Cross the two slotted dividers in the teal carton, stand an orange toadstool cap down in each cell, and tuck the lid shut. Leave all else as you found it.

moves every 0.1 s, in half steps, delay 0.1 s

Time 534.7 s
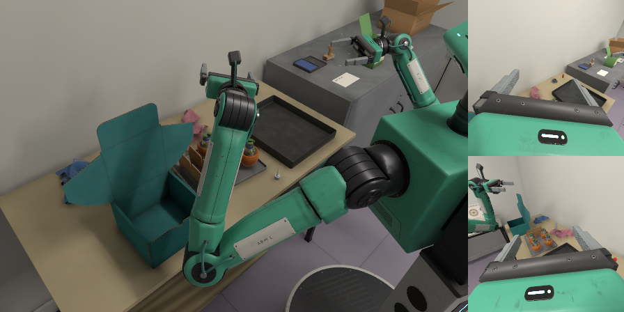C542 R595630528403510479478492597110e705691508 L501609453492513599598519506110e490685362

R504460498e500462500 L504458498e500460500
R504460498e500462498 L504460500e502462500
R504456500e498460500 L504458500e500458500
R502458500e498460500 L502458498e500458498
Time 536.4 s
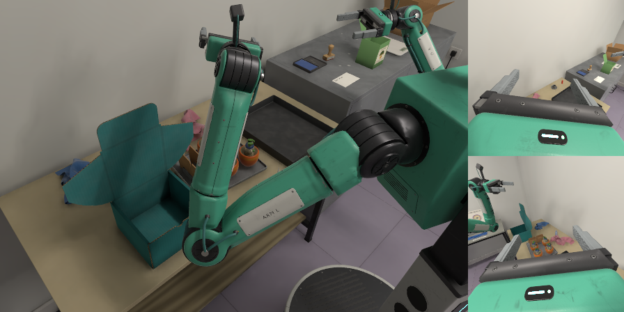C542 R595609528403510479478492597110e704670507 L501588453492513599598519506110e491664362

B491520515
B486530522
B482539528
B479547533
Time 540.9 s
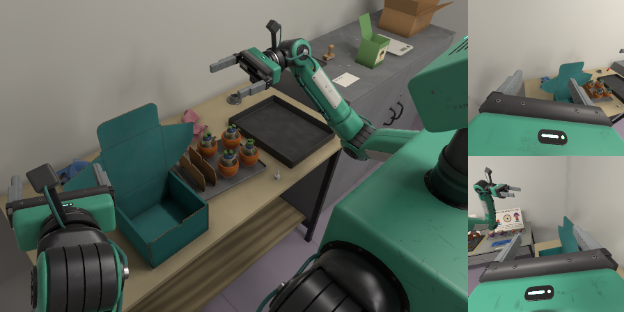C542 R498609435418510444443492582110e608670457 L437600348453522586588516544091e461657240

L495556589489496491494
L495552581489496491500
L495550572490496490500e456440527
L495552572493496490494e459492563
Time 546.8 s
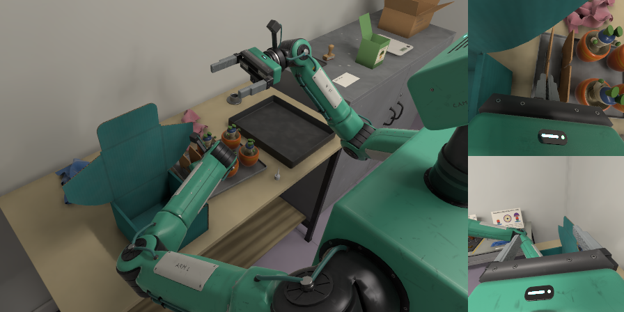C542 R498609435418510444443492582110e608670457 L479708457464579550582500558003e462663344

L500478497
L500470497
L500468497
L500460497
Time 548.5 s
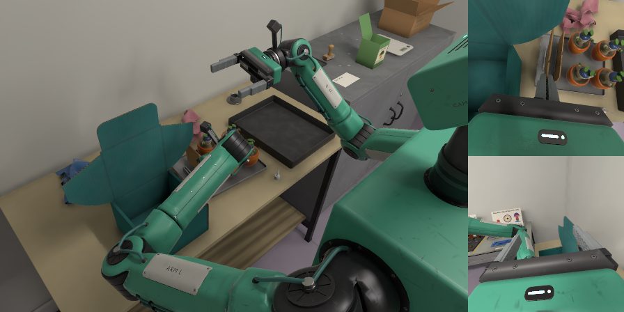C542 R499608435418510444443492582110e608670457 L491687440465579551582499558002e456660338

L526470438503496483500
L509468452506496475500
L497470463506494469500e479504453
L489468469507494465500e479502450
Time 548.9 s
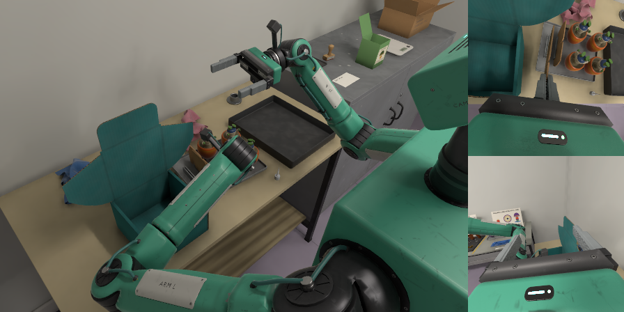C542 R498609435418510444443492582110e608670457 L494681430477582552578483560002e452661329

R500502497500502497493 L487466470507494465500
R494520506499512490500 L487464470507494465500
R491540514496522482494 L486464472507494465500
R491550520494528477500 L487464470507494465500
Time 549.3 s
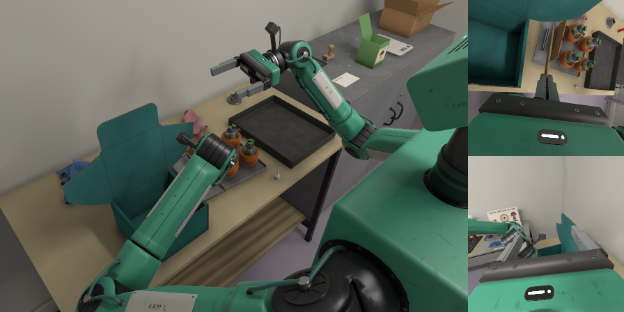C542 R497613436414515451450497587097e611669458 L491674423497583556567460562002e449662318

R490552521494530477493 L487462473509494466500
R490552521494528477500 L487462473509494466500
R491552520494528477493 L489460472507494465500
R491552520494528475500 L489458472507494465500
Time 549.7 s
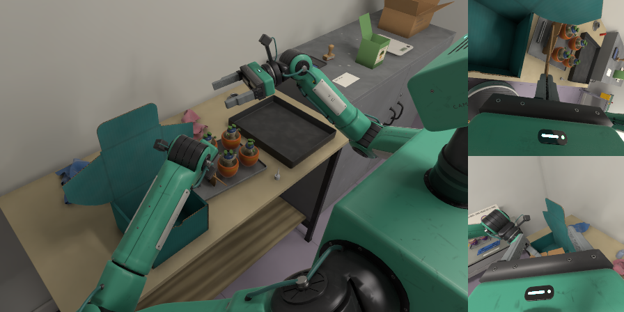C542 R495625441409529469471508595083e616669459 L488666418516578561551441562002e447664307

R491550520494528475493e496502499 L489458474507494465500
R493550518494528477500 L489458474509494463500
R493554518494530477493 L489456474510494465500
R494552520496530476500 L493456476509494466500
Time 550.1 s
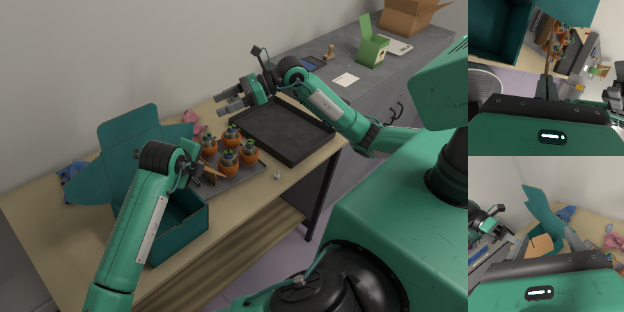C542 R493637446411544487494516599069e615669459 L485657412533567566530426560002e447665297

R496550521496528476493 L493456476507494465500
R496552521493528476500 L493456479507494465500
R496552518493528476494 L493456479507494465500
R496552518496528476500 L493456479507494465500
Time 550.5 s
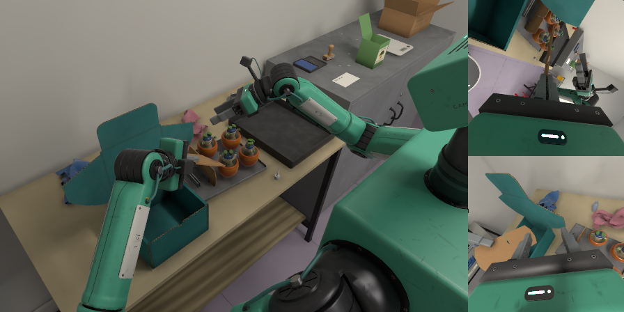C542 R491649451420559503518519596056e611669458 L483647407546553571506418557002e448667290

R499552518496528476493 L493454479509494466500
R499550518494528477500 L494452480509494466500
R499550518493530476493 L494450480507494465500
R499550518494530475500 L494450480507494465500
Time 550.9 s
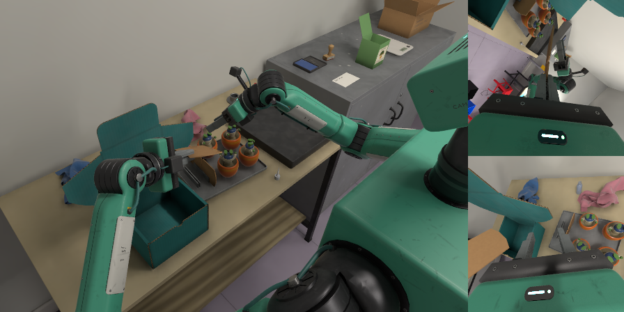C542 R490660455434573516542518589042e605669457 L481637403554536576481417553002e450669284

R497550517496528476493 L493450479507494465500
R500550517494528477500 L493450479507496465500
R500550517494528477493 L493448479509494466500
R500550517493528476500e466482503 L494450480510494465500
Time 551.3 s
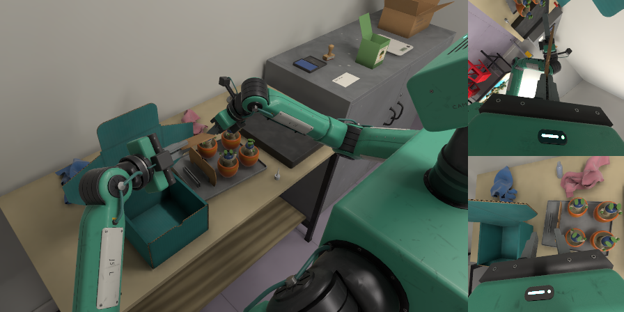C542 R489672459452584525562512577028e597669455 L479627399558517580457423547002e453672280

R500550514493528476494e470462515 L493450479510494465500
R501546516494528477500e472452520 L493448479507494465500
R501548516496526479500e470456515 L493450479507494465500
R500554514496518484500e477482503 L492450480507494465500
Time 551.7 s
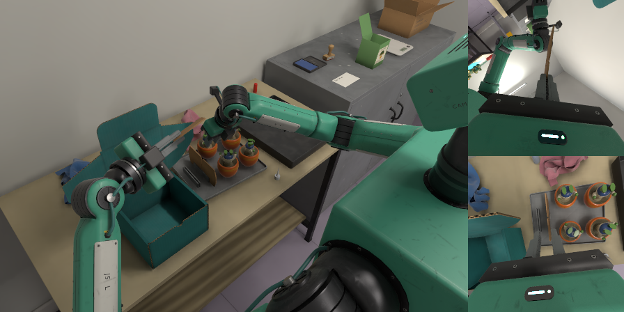C542 R489683462474592529578503562022e592660458 L477616394555497583436435540002e457676277

R496554513497510492500e486504491 L492452480507496468500
R499536507 L497470489506498480500
R503512503500502500497 L501490496
R504498501500500500497
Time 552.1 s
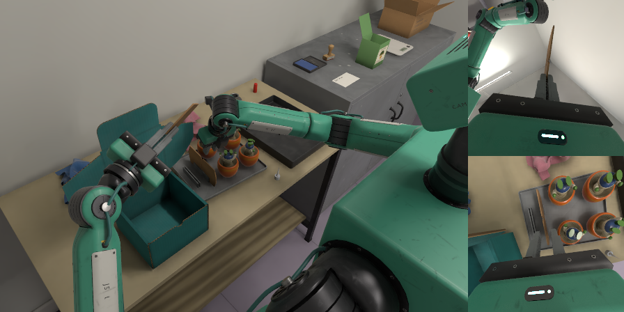C542 R488691464479593529581500558019e590661457 L475610392552485584425444537002e459678276

hold
hold
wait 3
R504496499 L507498501
hold
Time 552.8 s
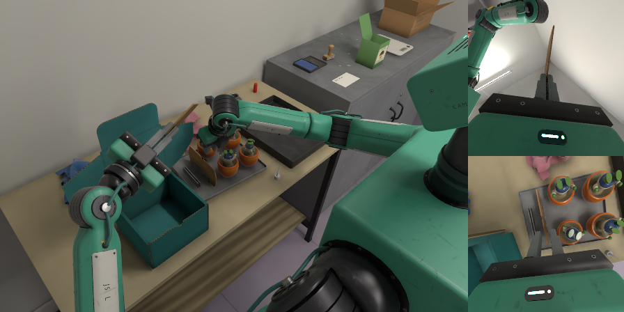C542 R488691464479593529581500558019e590661457 L475610392552485584426444537002e459678276

R504498499 L507496501
hold
L503498500
R501500499
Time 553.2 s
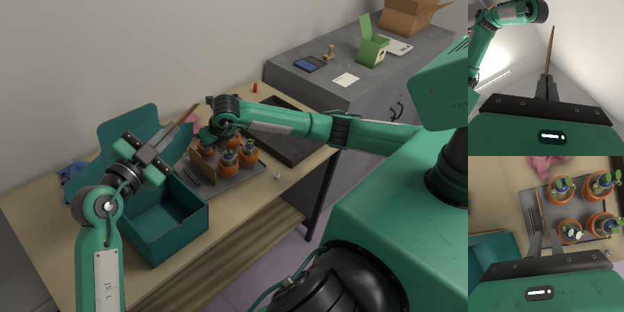C542 R488691464479593529581500558019e590661457 L475610392552485584426444537002e459678276

R497518500
R493538501501498501500
R492550503
R492550503500496500500
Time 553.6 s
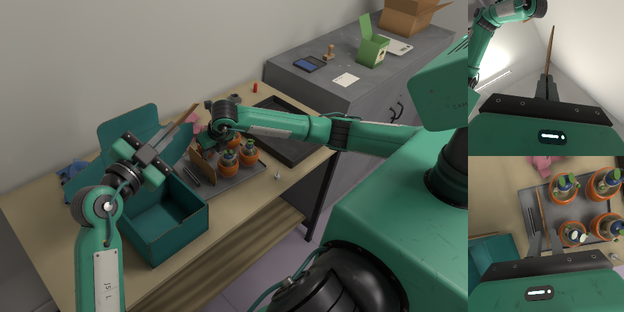C542 R487698464479593529581500559019e590663456 L475610392552485584426444537002e459678276

R493542501
R497532500
R500528500
R501526499
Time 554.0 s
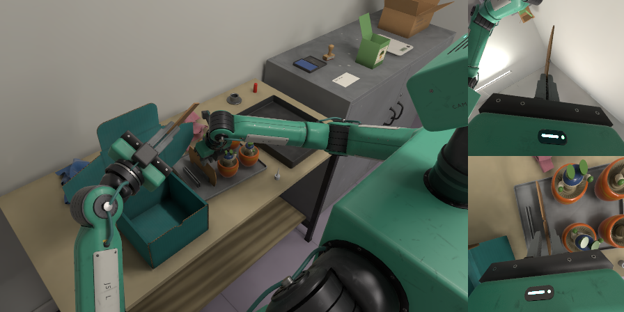C542 R485707465478593529580500560019e590666454 L475610392552485584426444537002e459678276

R503516500
hold
R503498500
R503498500501500501487
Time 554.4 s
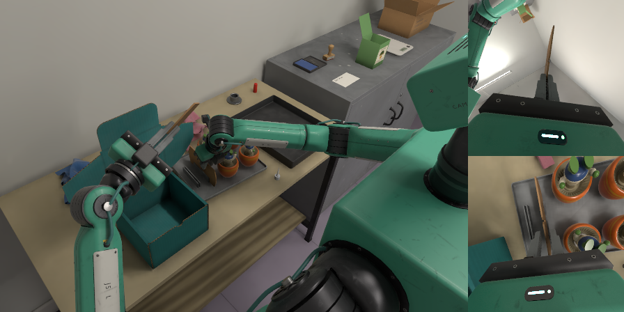C542 R485709465478593529580500560019e590666454 L475610392552485584426444537002e459678276

hold
R503498500500500500500
hold
hold
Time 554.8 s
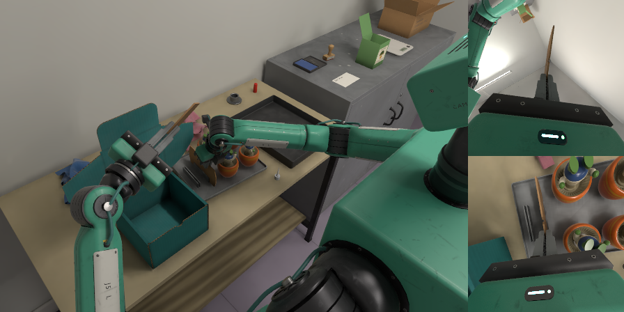C542 R485709465478593529580500560003e590666454 L475610392552485584426444537002e459678276

hold
R503488500
R503478500
R501472499
R503468497
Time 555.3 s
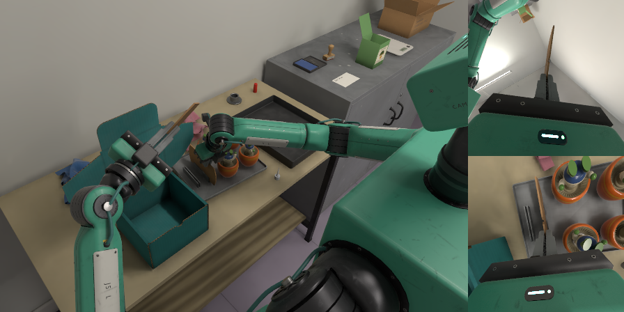C542 R485706465478593529580500560003e590665454 L475610392552485584426444537002e459678276

R503460497
R503452500
R503450500
R503454500
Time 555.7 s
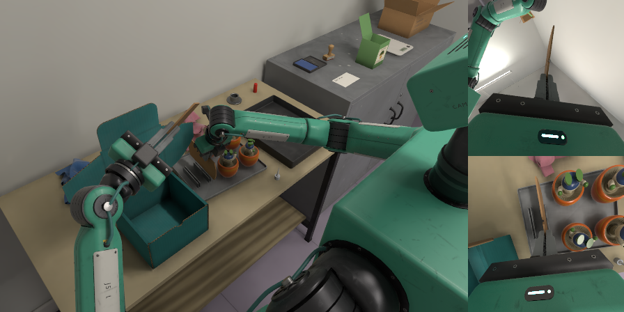C542 R486698465478593529580500560003e589662456 L475610392552485584426444537002e459678276

R503472500
R503490500
hold
hold
R524474468500500500497
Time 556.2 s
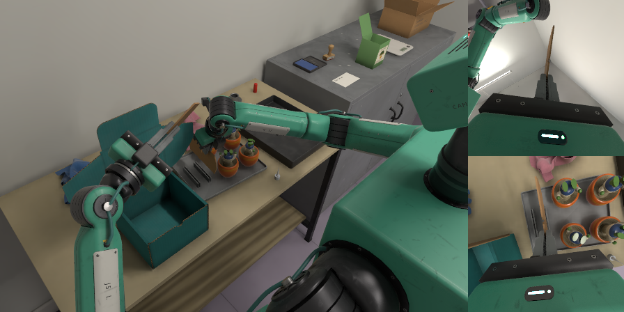C542 R486693465478593529580500560003e589660457 L475610392552485584426444537002e459678276

R547450437e524484521
R556446422500496506500e535484524
R554454421497490511504
R548466415494484520500
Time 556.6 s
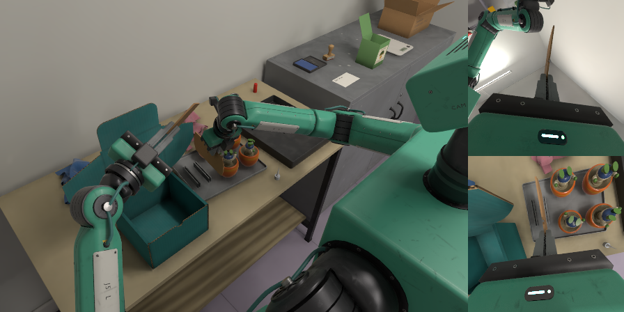C542 R494684452475592529579502562002e596659461 L475610392552485584426444537002e459678276

R543474413493480527500
R537472410493478530500
R527466411493478530500
R513458414493478530500
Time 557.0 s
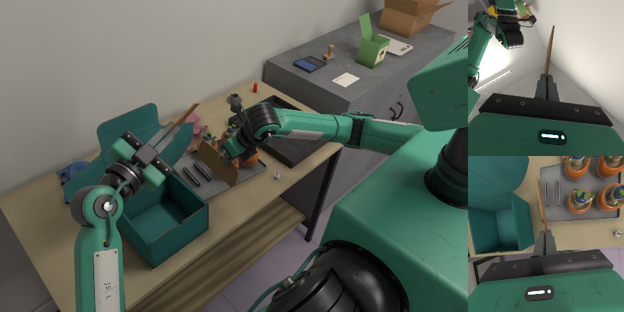C542 R503677433453586519566520572002e606665460 L475610392552485584426444537002e459678276

R499450419494478528500
R488444425494478528500
R478440429493478530500
R471436431493478530500
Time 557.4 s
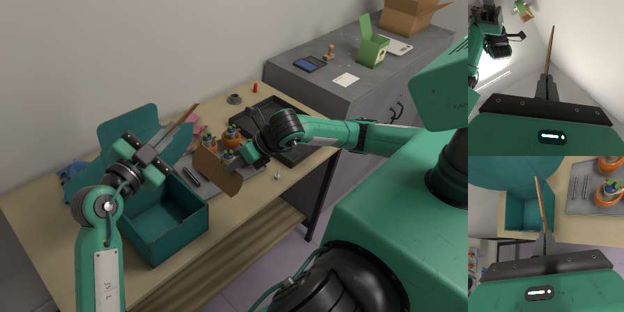C542 R501666416434575506548536580002e606667458 L475610392552485584426444537002e459678277

R465430431494478531500
R461426432494478531500
R459424433493480530500
R461424432493480530500e455500486
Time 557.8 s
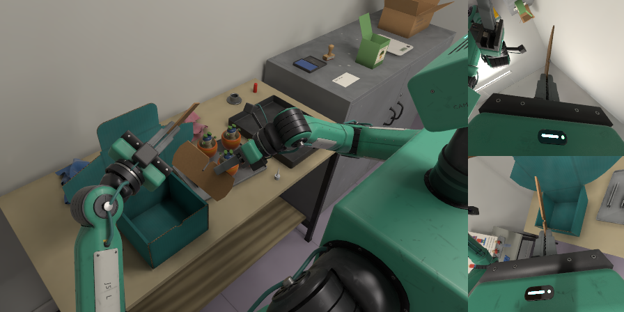C542 R493651401419558491525548584002e597669455 L475610392552485584426444537002e459678277

R459424433494478531500
R455428452494482525500
R451432476496488518500
R443438503497494511500
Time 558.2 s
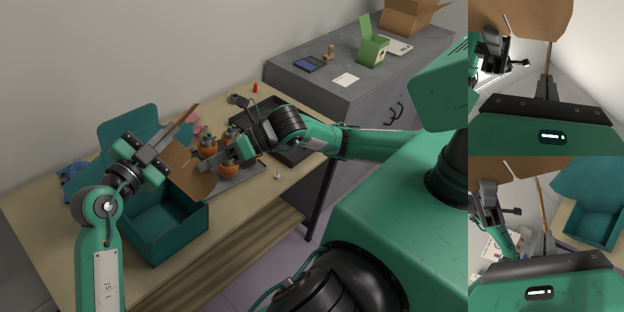C542 R482635389412541477503555584002e586666451 L475610392552485584426444537002e459678277

R443448522
R466468520
R493488507500500500500
R506498500
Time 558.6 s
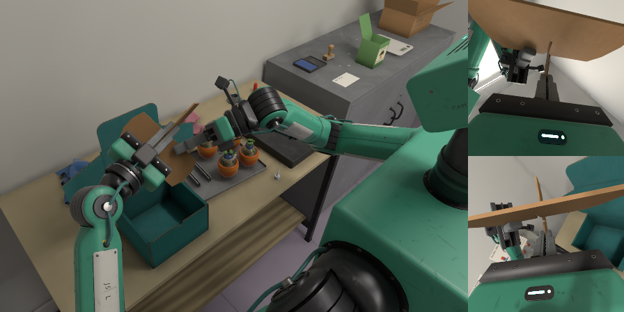C542 R472626392411538475500555583002e580661452 L475610392552485584425444537002e459678277

hold
hold
hold
hold
R503500500
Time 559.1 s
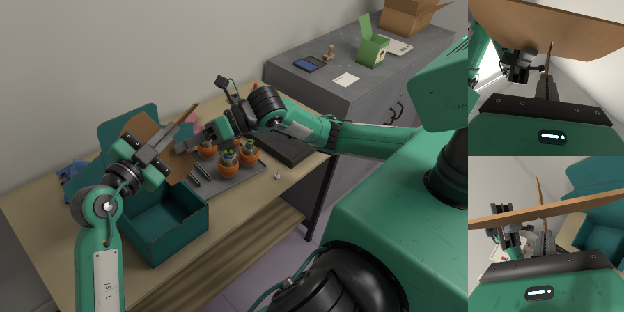C542 R473627392411538475500555583002e580661452 L475610392552485584426444537002e459678277

hold
hold
hold
R503498500500500500492 L499508496497500500492
L493518490497502500500
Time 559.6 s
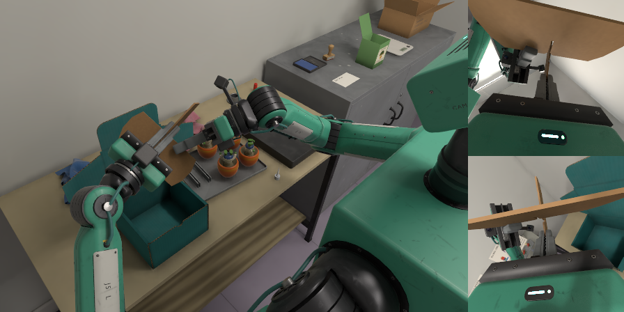C542 R472627392411538475500555583002e580661452 L475610392552486584426444537002e459678276

L489520489
L486518489
L485516487
L480520483
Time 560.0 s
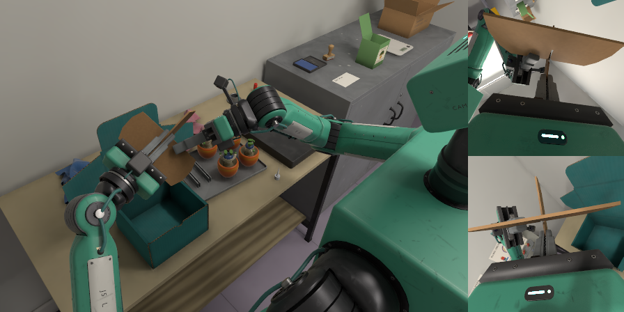C542 R472627392411538475500555583002e580661452 L472614389553486584426445538002e462680273

L472526480
L469532477
L470528479
L473524481
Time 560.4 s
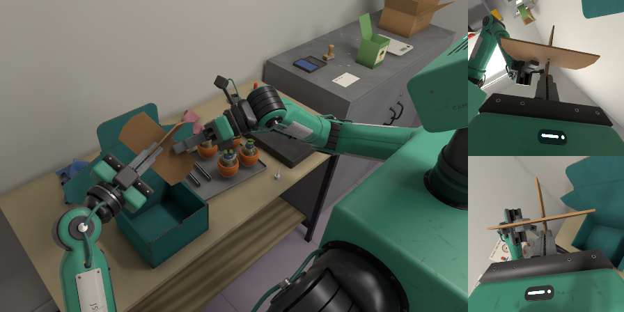C542 R472627391411538474499555583002e579661452 L465621385553486583426445538002e465683270

L475522483
L485514484
L490508490
hold
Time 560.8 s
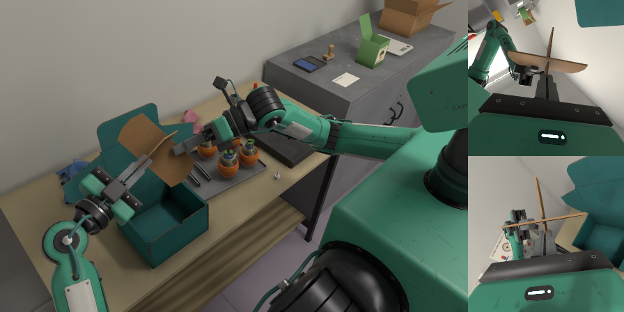C542 R472627391412538474499555583002e579661452 L461625383553486583426445538002e467683268

hold
hold
L497500494
L496502493e503504503
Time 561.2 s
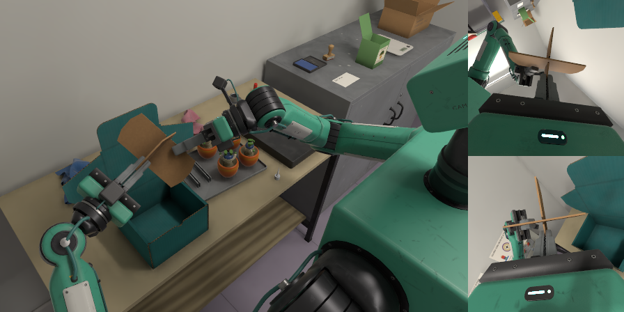C542 R472627391411538474499555583002e579661452 L460625382553486583426445538002e467683267

L496502493e503504503
hold
hold
hold
L499498496499500501520
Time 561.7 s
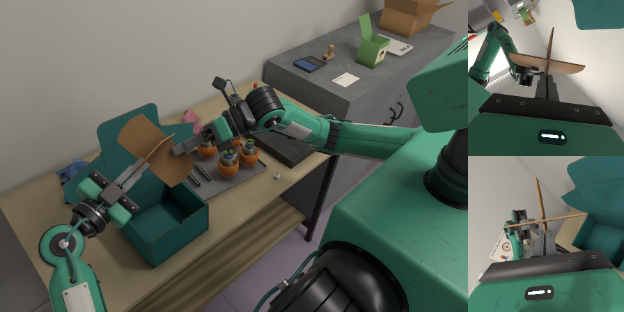C542 R472627391412538474499555583002e579661452 L460626382553486583426445538002e467684268

hold
hold
hold
hold
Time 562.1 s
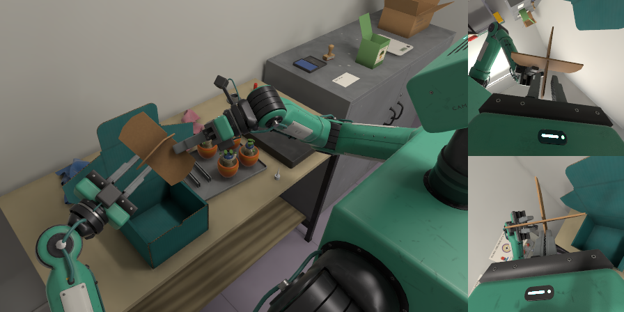C542 R472627392411538475500555583002e580661452 L459626381553487584426445539022e467684267

hold
L493500482
L473504450
R504498499 L469504438500502506500
L480500449501504516500
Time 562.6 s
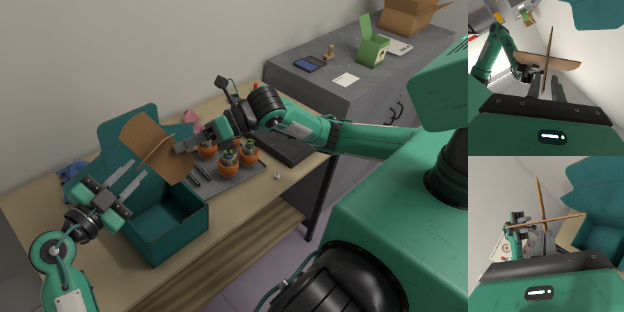C542 R472627392411538475500555583002e580661452 L455627375553487584426444539022e468682262

R503508503504494499500 L493498465501508527500e487486499
R499524510513484493500 L499496476501510533500e479482507
R496536513520478489500 L501496482501512535500
R496538513521476487500e508464525 L502496479503512537500
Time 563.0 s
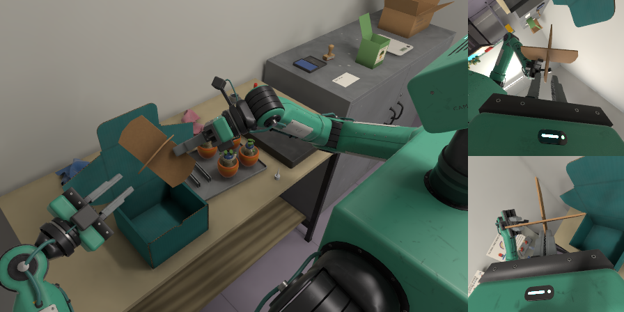C542 R472631393414543471495550587002e581658455 L453627367560498580442431542022e465678261

R497538511521476487500e506464523 L502496476503512537500
R499536513521476487500 L503494477500512537500
R499538513521476487500 L503494480500510537500
R497540514521476487500 L502494479501510535500
